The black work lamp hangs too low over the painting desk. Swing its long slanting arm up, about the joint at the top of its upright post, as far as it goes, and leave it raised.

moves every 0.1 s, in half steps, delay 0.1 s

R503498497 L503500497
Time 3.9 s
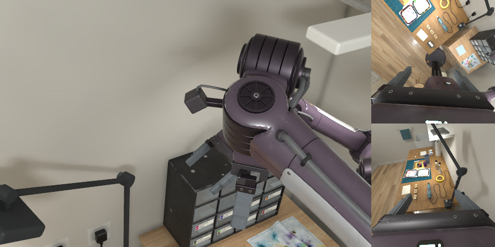C535 R526708482429556457451504587110e644697510 L533625382500600500522500598110e576597316

Re493508499
Re483526492
Re475536489
Re470540487
Re468540486
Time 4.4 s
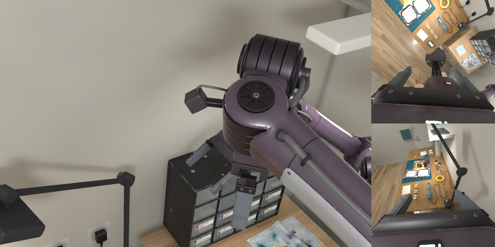C535 R526708482429556457451504587110e641702508 L533625382500600500522500598110e576597317

Re466538482
R501498497500500500460e463536481
R491488489504500500460e470504502
R475476478511500500460e480458533
R462468473515500500500e482420552
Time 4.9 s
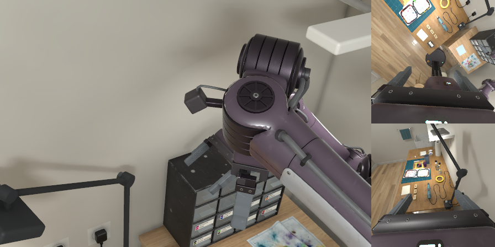C535 R524707481429557459451502587107e633711504 L533625382500600500522500598110e576597317

R458466470517500499465e474410551 L502498495
R458464469517500499500
R458464470515500500500e461414535
R463470477513500501500e454442520
R467472480512500501500e438484503
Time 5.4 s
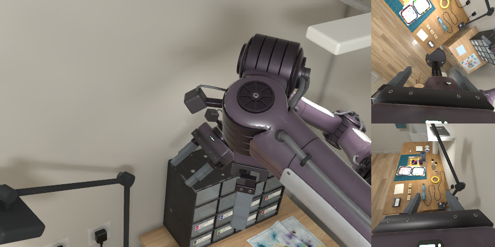C535 R512698474430564468450489586064e624688517 L533625382500600500522500598110e577597316

R468472477512500501500e420506492
R460470474515500500500
R448464466519500498500e385492479
R438460460522500499500e392458478
R429458459524500500500e404428477
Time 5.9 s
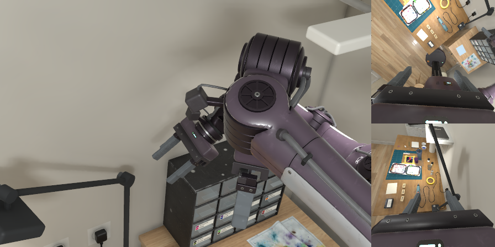C535 R500690467431568477450478584064e602685514 L533625382500600500522500598110e576597316

R425460459524500500500e409416468
R421466461524502500500e411422457
R418476462526502499500e417426447
R412492465526500499500e426428441
R411506472524500500500e438432440
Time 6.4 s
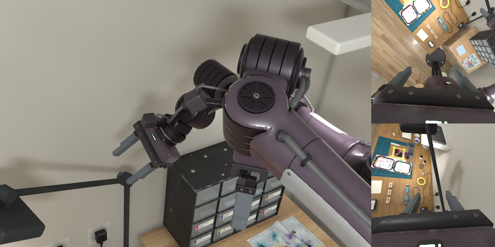C535 R477683457432573494450459576064e577665505 L533624382500600500522500598110e577597316

R423520484518500501500e459452452
R441526491512500501500e470474463
R462526497507500501500
R478520499
R493514499
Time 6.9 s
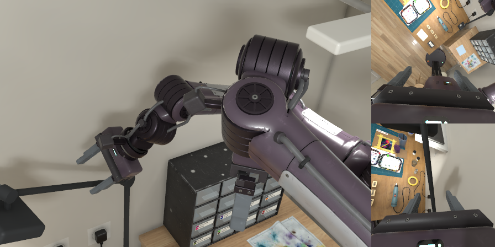C535 R460688454432573505450449570064e566653493 L533625382500600500522500598110e577597316

hold
R502498499
hold
R498502496498500501482
R482526499498498501500
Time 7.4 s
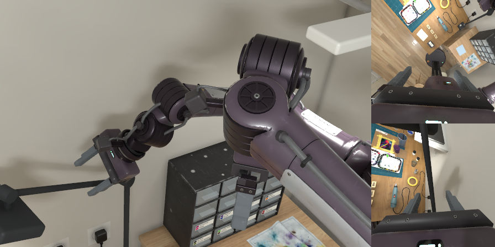C535 R459690454432573504450449570064e565654493 L533625382500600500522500598110e577597316

R466550502500498500464
R463550501
R471534500
R488514499
hold
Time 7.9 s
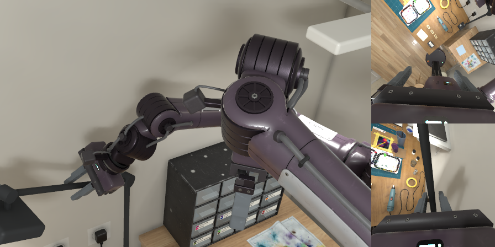C535 R450700455432573503449450570028e562658489 L532625382500600500522500598110e577597316

R506496499
R504498500501500502472
hold
hold
R502498499
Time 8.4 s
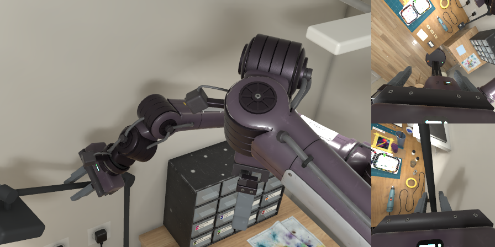C535 R451700455431573504450449570028e562659490 L533624382500600500522500598110e577597316

hold
hold
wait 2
R504494500498500501500
R507482506494500505500
R512468512484500509500
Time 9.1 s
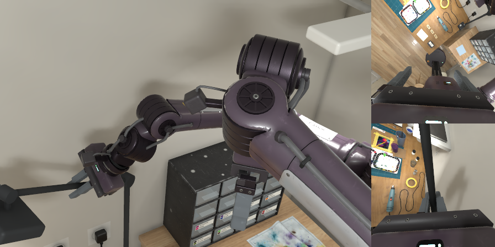C535 R451700454432573503449449570014e562659490 L533625382500600500522500598110e577597316

R518448525476502515500
R525430537469502518500
R530426543465502520500
R532432547468502521500
R533440549470504520500
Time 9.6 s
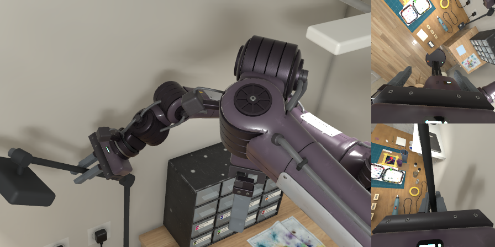C535 R454691459424564489454458578014e573662501 L532625381500600500522500598110e577597316

R534444551469504518500
R535448554469502518500
R539450559469502518500
R541456563467502519500
R541460563468502516500
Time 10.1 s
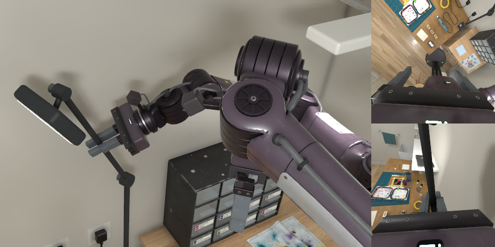C535 R460679470414544474460474588014e590668513 L532625381500600500522500598110e577597316

R536470556473502514500
R532476547479504512500
R526482539484504507500
R523486531487502506500
R520490526489502505500
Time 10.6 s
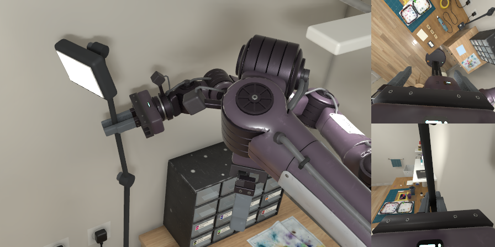C535 R467673481410527467462488592014e604672517 L532625381500600500522500598110e577597316

R518490527491502504500
R518490527
hold
R519492529
hold
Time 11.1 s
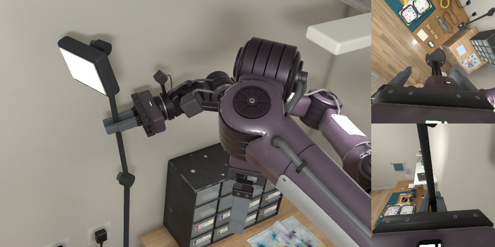C535 R467673481409523465462491592014e606673518 L532625380500600500522500598110e577597316

R518492527496504500520
R513492518498502501500
R507494510
R506496504498500501500
R504502494499498498524
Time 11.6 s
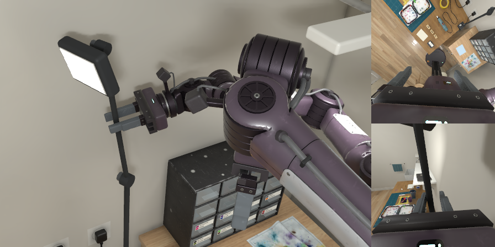C535 R469672484409522466463491592034e606672518 L534624383500600500522500598110e577597316

R514496496
R536488502500498500528
R567480514
R593474531500500500510 L508498499
R598474539
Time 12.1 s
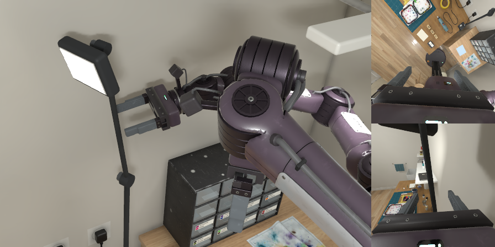C535 R478670486409523464462491592080e614671519 L532625381501600500521500598110e577597316

R588478535
R562486525
R536490512
R513494501 L492502492
R503496497500500500500
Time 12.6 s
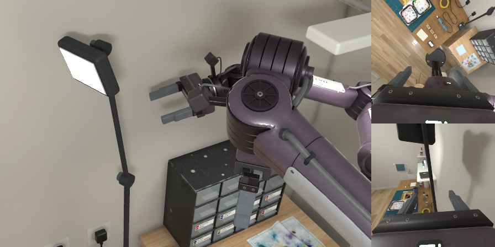C535 R496665494409523465462491592080e633666519 L533624382500600500522500598110e576597316

hold
hold
hold
R505498498
R505498496
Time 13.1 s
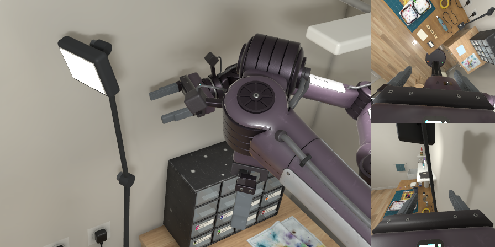C535 R496665494409522464462491592080e634665519 L533625382500600500522500598110e576597316

R506498493
R504496494
hold
hold
hold
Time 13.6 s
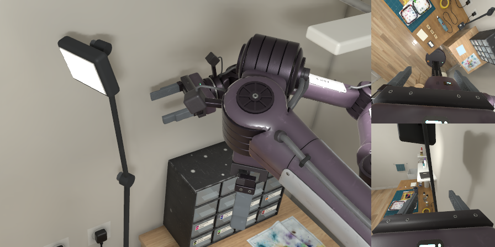C535 R496665493409523464462491592080e635665518 L533625382500600500522500598110e576597316

hold
R503498497
hold
hold
hold
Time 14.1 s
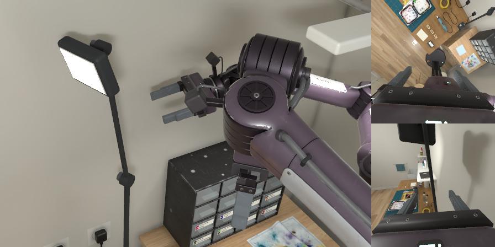C535 R497665494409523464462491592080e635665518 L533625382500600500522500598110e576597316

hold
hold
hold
hold
hold
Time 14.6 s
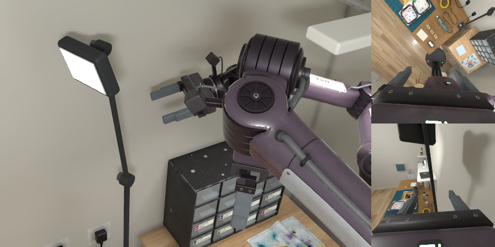C535 R497665494409523464462491592080e635665518 L533625382500600500522500598110e576597316

done
